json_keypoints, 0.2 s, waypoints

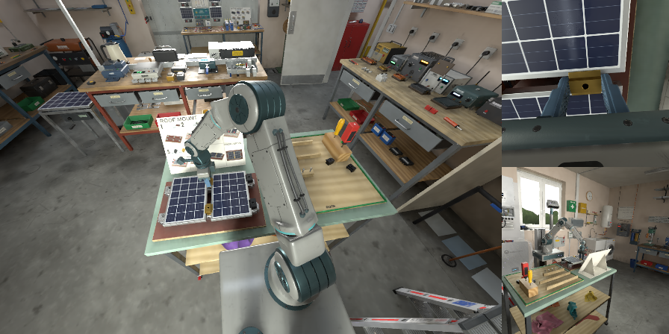R 495 255 92, -1 -1 -100, 100 -3 -1, 39. Base. Camera 0 137 737, 64 -11 -76, -17 -99 0
{"arm": {"points": [496.1, 256.4, 212.2, 465.6, 256.4, 92.4, 524.9, 254.5, 92.0]}, "base": [0.0, 0.0, 0.000]}

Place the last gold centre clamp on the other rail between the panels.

{"arm": {"points": [496.3, 256.0, 211.5, 458.7, 256.1, 91.8, 532.0, 253.8, 91.3]}, "base": [-0.2, 0.0, 0.000]}
